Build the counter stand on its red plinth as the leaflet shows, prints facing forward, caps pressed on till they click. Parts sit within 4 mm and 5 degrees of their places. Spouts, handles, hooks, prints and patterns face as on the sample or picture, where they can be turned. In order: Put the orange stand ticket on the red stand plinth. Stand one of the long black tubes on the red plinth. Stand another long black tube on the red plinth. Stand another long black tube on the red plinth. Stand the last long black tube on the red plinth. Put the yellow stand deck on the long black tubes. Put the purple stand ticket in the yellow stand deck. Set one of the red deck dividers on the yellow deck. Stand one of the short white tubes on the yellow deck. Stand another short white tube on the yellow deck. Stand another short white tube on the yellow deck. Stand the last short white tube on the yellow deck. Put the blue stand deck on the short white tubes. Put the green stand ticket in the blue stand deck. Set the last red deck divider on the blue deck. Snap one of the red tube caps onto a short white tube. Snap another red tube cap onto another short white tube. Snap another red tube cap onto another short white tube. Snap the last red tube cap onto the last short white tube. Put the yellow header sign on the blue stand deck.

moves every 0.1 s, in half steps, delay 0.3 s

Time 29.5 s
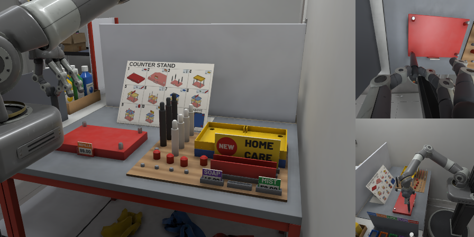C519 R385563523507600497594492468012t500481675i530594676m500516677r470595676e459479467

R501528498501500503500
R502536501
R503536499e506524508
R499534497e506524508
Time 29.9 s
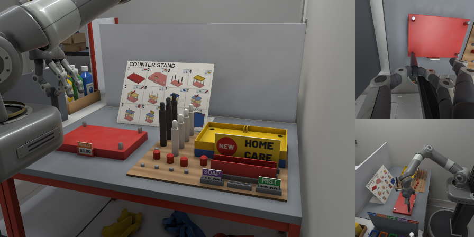C519 R385565523507600497594493468012t500481675i530594676m500516677r470595676e460481467

R500536500e501522509
R502534501e502520507
R503534499
R503536499t500511497i500501500m500482494
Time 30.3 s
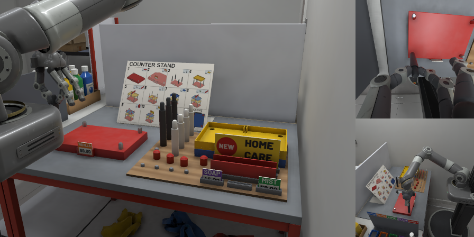C519 R385572523506600498594494468011t500482675i530594676m500516677r470595676e461485469

Rt500507498i500504498m500488497r500503499
Rt500503500i500508496m500493499r500508496
Ri500512494r500512494
R505532497i500508496m500494500r500508496
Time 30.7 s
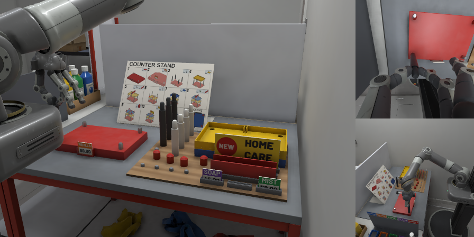C519 R385573523506600499594494468011t500482674i530595676m500517676r470595676e461486469

R505518497t500501500i500498501m500498500r500498501
R505504497t500499500i500492504m500500501r500491504
R503502499t500498500m500502500r500492504
Rt500497500m500502500
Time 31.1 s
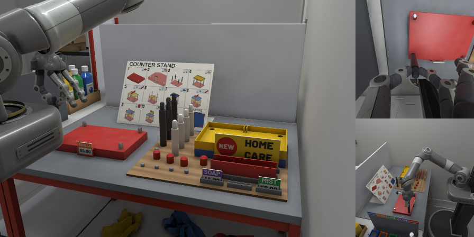C519 R385573523506600499595494468012t500482674i530605671m500517676r470606671e461486469

Ri500498501
hold
hold
R501498498
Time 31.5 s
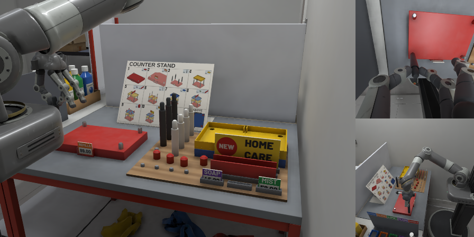C519 R385573523506600498594494468016t500480674i530598675m500520677r470597675e461485469

R501478498t500499501
R504456499m500499500
R523440501t500498500i500509495m500501500r500509495e509470478
R544438500t500498500i500513493r500513493e522470465
R571456501i500515491m500502501r500516491e537474453
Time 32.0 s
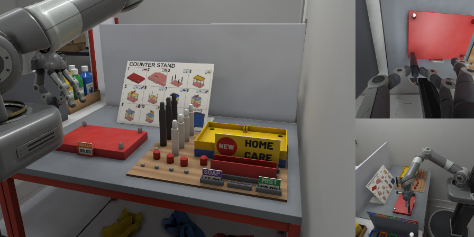C519 R386570523506600498594494468019t500478675i530597675m500520677r470597675e461482467

R591478499t500498501i500514491m500502501r500514490e544484449
R599494499t500498501i500513491m500502501r500513490e547492446
R601500500i500510492m500502501r500510492e545496448
R601502500i500506495e540496450
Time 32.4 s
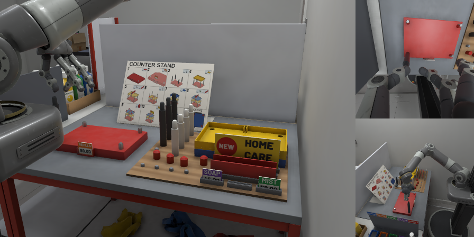C519 R398559523506600498594494468022t500476675i530611667m500521677r470612667e469477458

R601504500r500503497e535498453
R601504500i500504496e530498453
R601504500501500498500i500502498r500501499e528500454
R599504499i500502498r500501499e524500460
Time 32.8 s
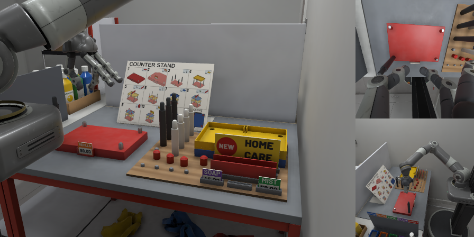C519 R420558523505600498595494468025t500475676i530621660m500523678r470623658e478476446

R599504499i500504496e521500463
R601504500i500504496e520502466
R601504500e516504470
R601508500499500497500e515506473
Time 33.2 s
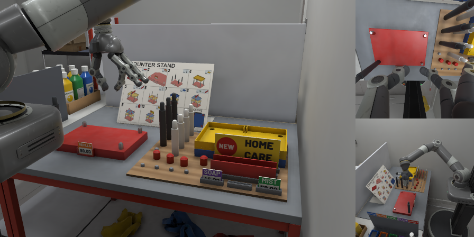C519 R443559523506600498595494468025t500475676i530622660m500523678r470624657e484476436

R599510499i500504496e514508477
R595516500e515512482
R589526500e513518485
R559532501
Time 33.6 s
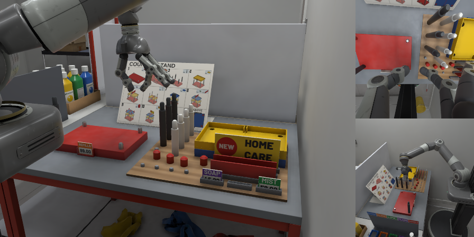C519 R466561523506600498595493468025t500475676i530622659m500523678r470624657e488478429

R527534501
R508520501
hold
R500500500
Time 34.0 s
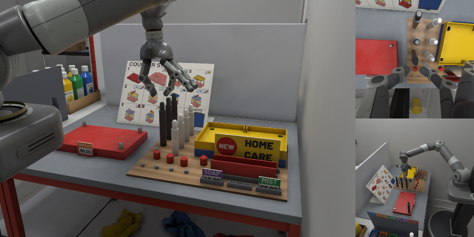C519 R482567522506600497595493468025t500475676i530622659m500523678r470624657e490482428

R498500499
hold
hold
hold
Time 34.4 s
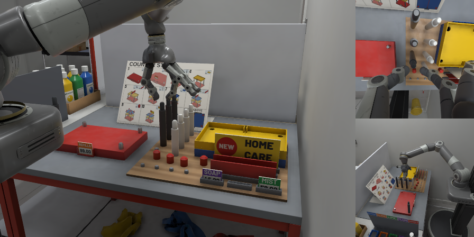C519 R482568522507600498594493468025t500475676i530622659m500523678r470624657e491482428

R500520500
R498540499
R498546499
R500540500e509526503
R500524500
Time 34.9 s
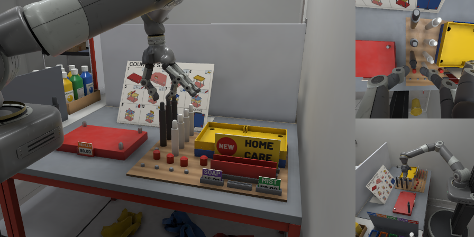C519 R482571522507600498594493468025t500475676i530622659m500523678r470624657e491484428

hold
hold
hold
hold
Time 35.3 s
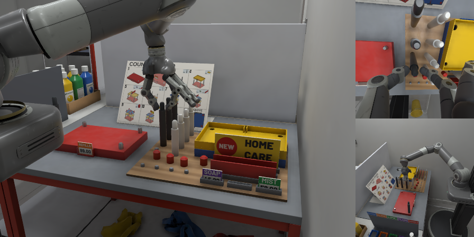C519 R482579522507600497594493468025t500475676i530622659m500523678r470624657e492488429

Rt500504500i500503497m500496500
Rm500495500
Rt500505500m500495500
Rt500505500m500495500
Rt500505500m500495500
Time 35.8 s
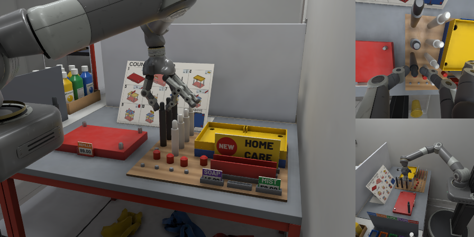C519 R482578522507600498594493468020t500477676i530621660m500520678r470624657e492488429

Rt500501500m500498499
Rt500505498i500502498m500490496r500498502
Rt500510495i500498502m500482492r500495504
R500498500t500514494i500494505m500478490r500493506
R498482499i500492506r500492506
